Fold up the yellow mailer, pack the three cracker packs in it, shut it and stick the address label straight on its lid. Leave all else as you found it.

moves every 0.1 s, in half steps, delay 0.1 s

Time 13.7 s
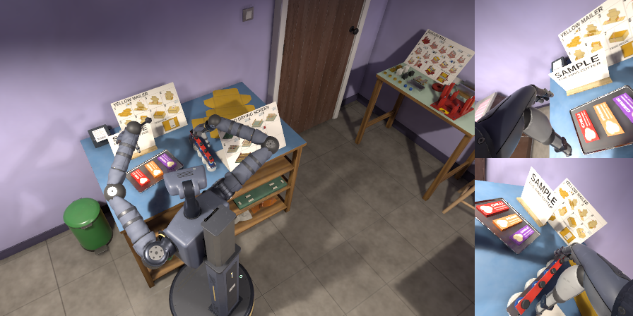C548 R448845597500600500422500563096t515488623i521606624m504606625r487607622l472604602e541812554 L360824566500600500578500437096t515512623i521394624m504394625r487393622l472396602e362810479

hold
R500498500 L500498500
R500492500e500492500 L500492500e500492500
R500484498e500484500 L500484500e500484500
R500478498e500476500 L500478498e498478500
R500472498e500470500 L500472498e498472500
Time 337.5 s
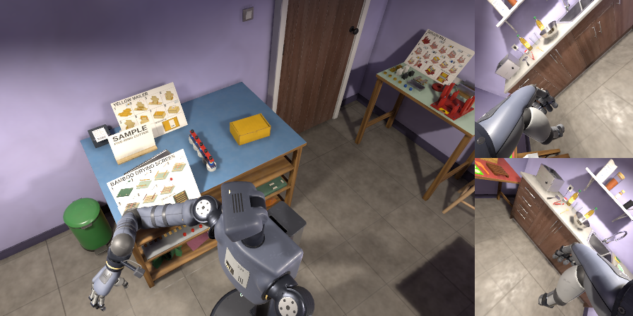C548 R393798360499600500435499424080t515499625i521595626m504594625r487595622l472595607e393802438 L458813287500600500591500541035t515479624i521428625m504428625r488428622l472425609e539813270

R498500500 L498500500 B527500475
B531499472
B535499469
B539499467
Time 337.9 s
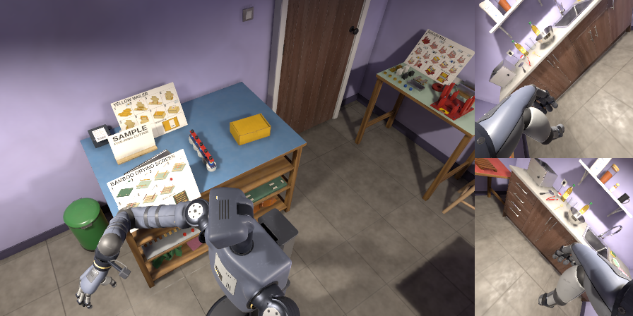C548 R381798362499600500429500429080t515499625i521595626m504594625r487595622l472595607e387801440 L441813284500600500594500534035t515479624i521428625m504428625r488428622l472425609e520813262

B542499465
B546498461
L498500500 B549498458
B552498456
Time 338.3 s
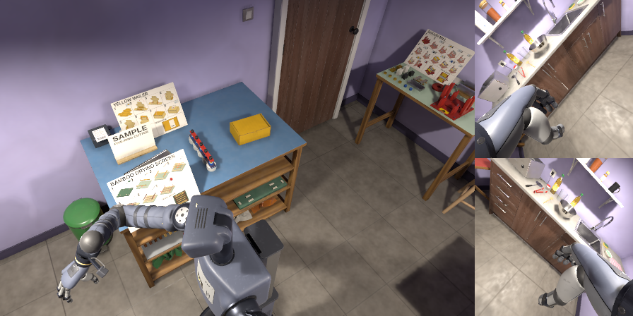C548 R360798367499600500421500438080t515499625i521595626m504594625r487595622l472595607e374801445 L410813283500600500598500522035t515479624i521428625m504428625r488428622l472425609e481813250

B555498454
B559497450
B561497448
B563497448
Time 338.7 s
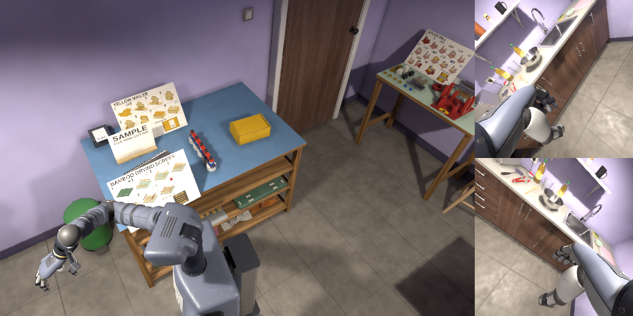C548 R337798377499600500413500451080t515499625i521595626m504594625r487595622l472595607e362801452 L374813286500600500600500507035t515479624i521428625m504428625r488428622l472425609e439813243

R499500504 B565497446
R501500504 B567496443
B569496442
L499500504 B571496442
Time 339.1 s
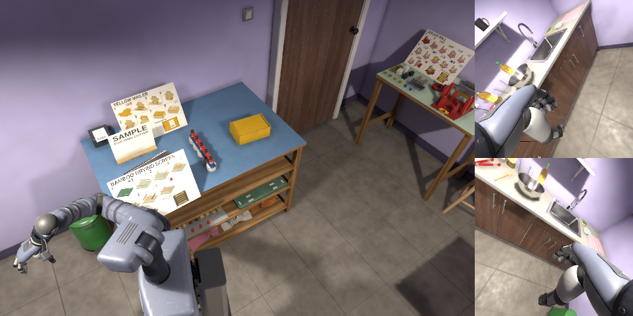C548 R312798392500600500406500466080t515499625i521595626m504594625r487595622l472595607e349801462 L333813296500600500600500490035t515479624i521428625m504428625r488428622l472425609e389813243

B572496441
B573495439
B574495438
B574495439
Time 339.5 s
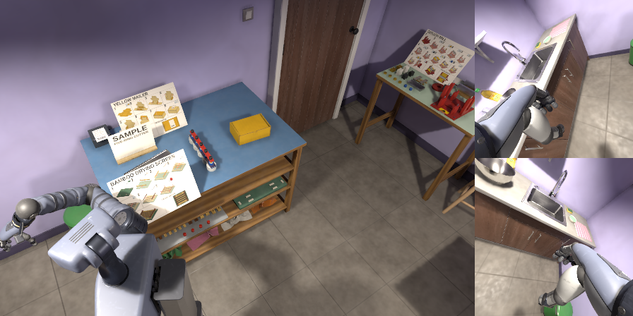C548 R291798410500600500402500482080t515499625i521595626m504594625r487595622l472595607e341802472 L295813313500600500597500474035t515479624i521428625m504428625r488428622l472425609e348813249

B574495439
B575495439
B575495439
B574495439
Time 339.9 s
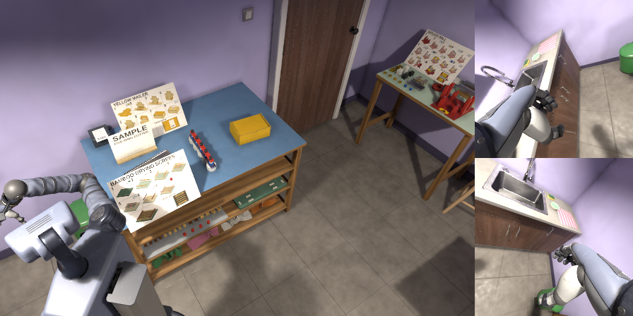C548 R270798437500600500400500501080t515499625i521595626m504594625r487595622l472595607e331801487 L256813340500600500590500456035t515479624i521428625m504428625r488428622l472425609e295813267

B574495439
B573496441
B572496441
B571496441
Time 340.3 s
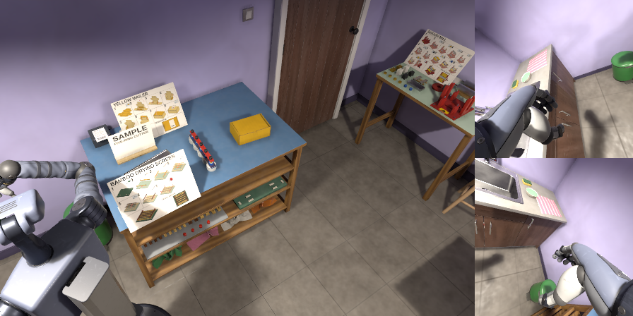C548 R253798469500600500402500522080t515499625i521595626m504594625r487595622l472595607e322801508 L219813378500600500579500438035t515479624i521428625m504428625r488428622l472425609e237813302

B569496442
B567496444
B565496445
B563496448
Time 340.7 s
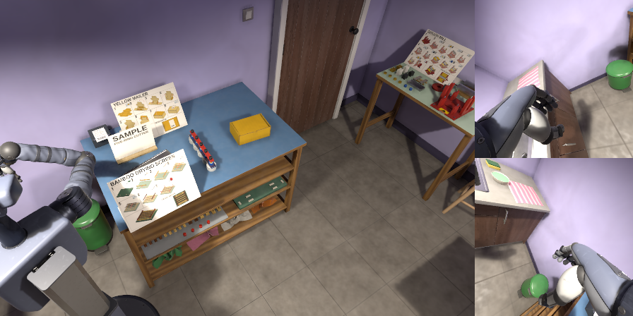C548 R245798495500600500407500538080t515499625i521595626m504594625r487595622l472595607e320801520 L197813410500600500568500426035t515479624i521428625m504428625r488428622l472425609e208813328

B561496450
B559497453
B556497456
B553497458
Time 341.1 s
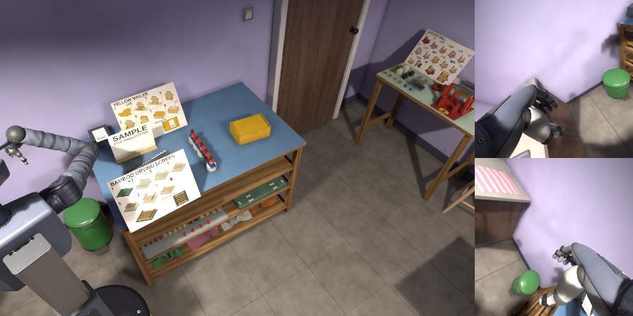C548 R242798526500600500415500553080t515499625i521595626m504594625r487595622l472595607e320801539 L179813451500600500554500416035t515479624i521428625m504428625r488428622l472425609e172813373

B549497460
B546498465
R502498498 B543498468
B540498470
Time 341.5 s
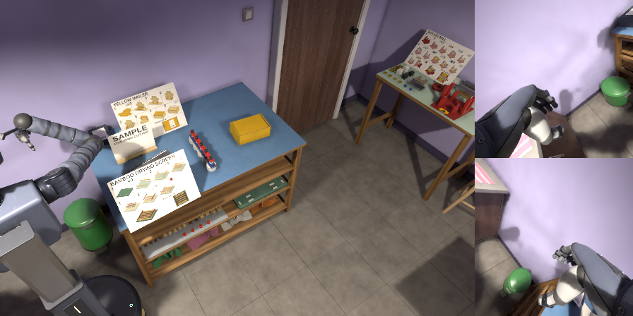C548 R243798548500600500423500564080t515499625i521595626m504594625r487595622l472595607e322801550 L171813482500600500542500409035t515479624i521428625m504428625r488428622l472425609e155813404

L500500498 B536499474
B532499479
B528499480
L501498496 B524499483
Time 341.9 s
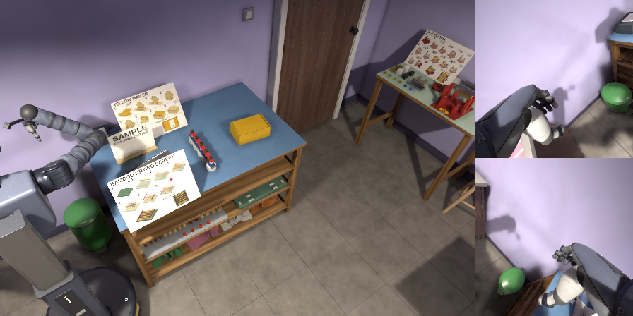C548 R245798562500600500429500570080t515499625i521595626m504594625r487595622l472595607e324801556 L168814502500600500535500406035t515479624i521428625m504428625r488428622l472425609e147813422

L501498496 B520500488
R499500496 B516500491
B512500492
B508500493
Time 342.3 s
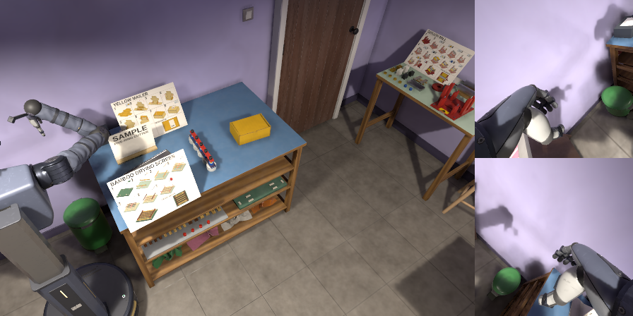C548 R246799572500600500432500574080t515499625i521595626m504594625r487595622l472595607e324802562 L166813515500600500530500405035t515479624i521428625m504428625r488428622l472425609e140813437

R502498498
B501500494
B500500488
B500500479
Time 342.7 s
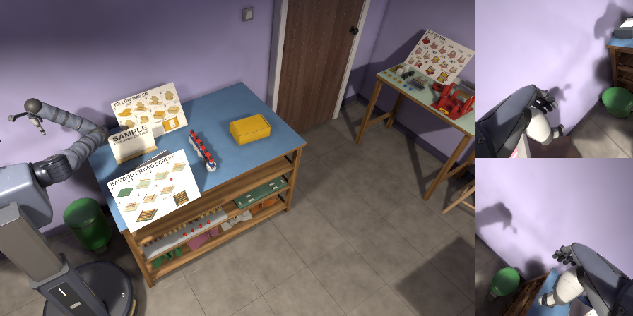C548 R247798573500600500433500574080t515499625i521595626m504594625r487595622l472595607e324802563 L166813517500600500529500404035t515479624i521428625m504428625r488428622l472425609e140813439

R502500502 B500500470
L503500504 B500500462
B500500455
R504500499 B499500448
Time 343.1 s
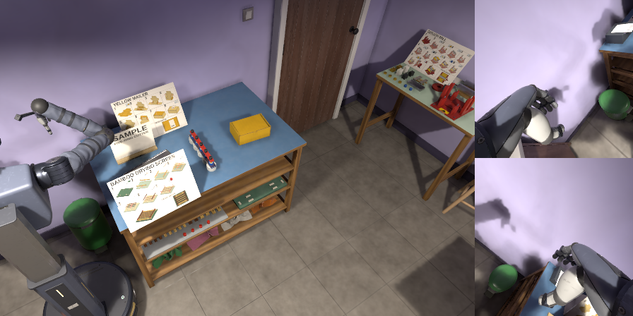C548 R260798575500600500441500580080t515499625i521595626m504594625r487595622l472595607e339801556 L174813527500600500519500402035t515479624i521428625m504428625r488428622l472425609e141813454

B499500441
L502498500 B500500435
B500500430
R502500502 B500500426
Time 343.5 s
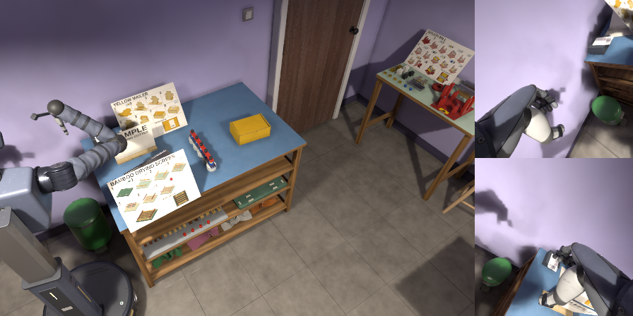C548 R285798574500600500456500590080t515499625i521595626m504594625r487595622l472595607e360801540 L192813543500600500501500400035t515479624i521428625m504428625r488428622l472425609e146813479

R502500502500502500500 B500500423
B499500421
L502500498 B499500419
B500500418
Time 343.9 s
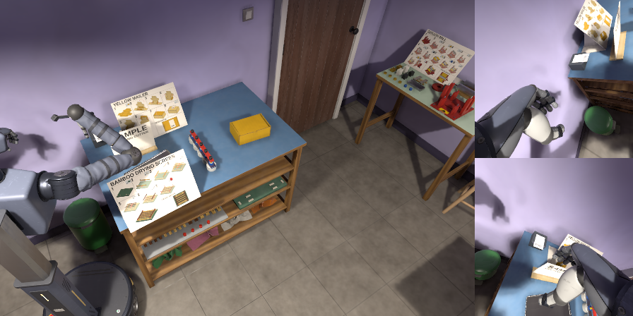C548 R316798567500600500480500598080t515499625i521595626m504594625r487595622l472595607e381801516 L218813559500600500477500403035t515479624i521428625m504428625r488428622l472425609e159813508

B500500419
R500500500 B499500421
B499499424
B500499427
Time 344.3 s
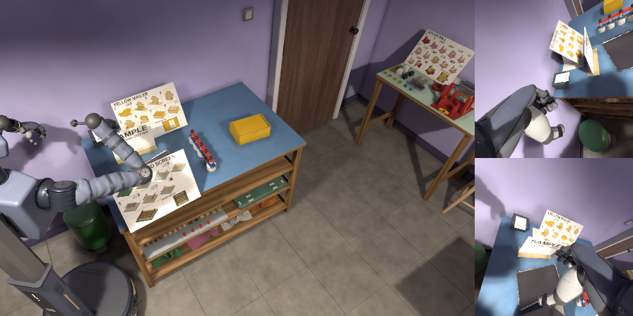C548 R345798552500600500504500600080t515499625i521595626m504594625r487595622l472595607e396801487 L249813568500600500454500411035t515479624i521428625m504428625r488428622l472425609e178813533

B500499432
B499499438
B499499444
B500499450
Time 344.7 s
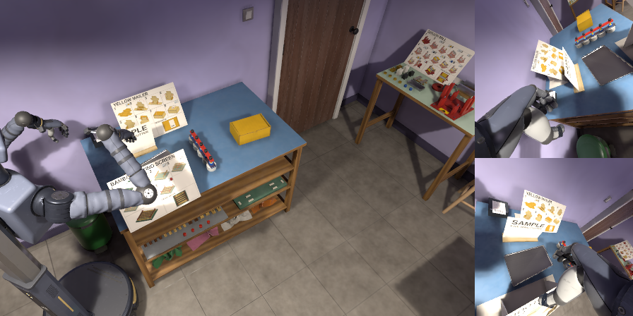C548 R364798537500600500522500598080t515499625i521595626m504594625r487595622l472595607e401801468 L272813570500600500439500421035t515479624i521428625m504428625r488428622l472425609e193813545

B500499458
R498500502 L498500500 B499499467
B499499475
L496500501 B500499483
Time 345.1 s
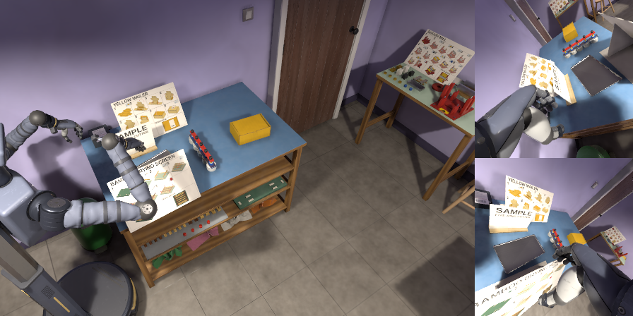C548 R376798523500600500534500594080t515499625i521595626m504594625r487595622l472595607e403801450 L289813568500600500429500429035t515479624i521428625m504428625r488428622l472425609e207813555

R496500501500498500500 L496500501
hold
R498500502
hold
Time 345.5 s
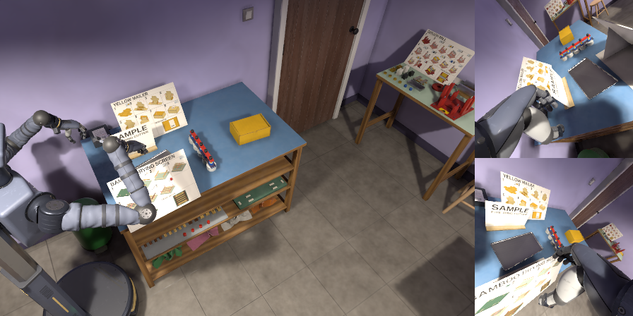C548 R378798520500600500536500593080t515499625i521595626m504594625r487595622l472595607e404802446 L292813568500600500427500431035t515479624i521428625m504428625r488428622l472425609e210813556

hold
hold
hold
hold
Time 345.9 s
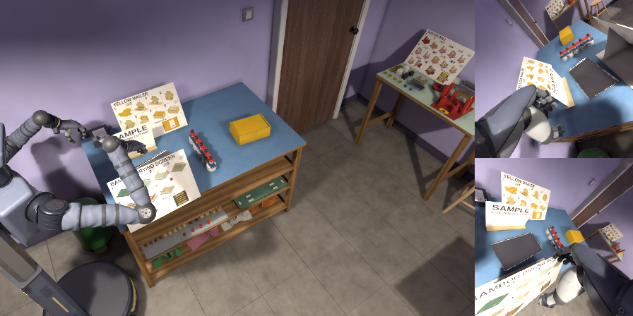C548 R378798521500600500536500593080t515499625i521595626m504594625r487595622l472595607e404802446 L292813568500600500427500431035t515479624i521428625m504428625r488428622l472425609e210813556

L495516517511492494500 B500500500
L491534535524484489500
L488542539528482486500
L490542539528482486500
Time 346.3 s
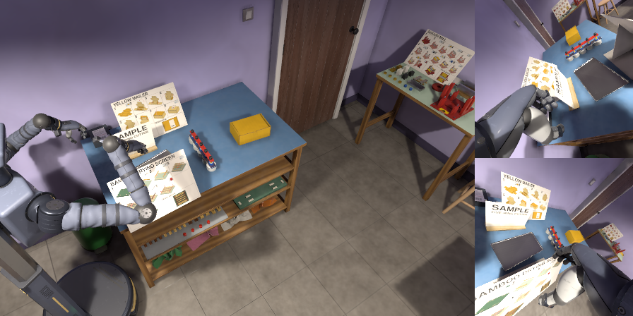C548 R378798521500600500536500593080t515499625i521595626m504594625r487595622l472595607e404802446 L292817572504600509432509428035t515479624i521428625m504428625r488428622l472425609e206816554

L490542539528482486500
L492542540528482486500
L492542540528482486500
L490542541530482486500
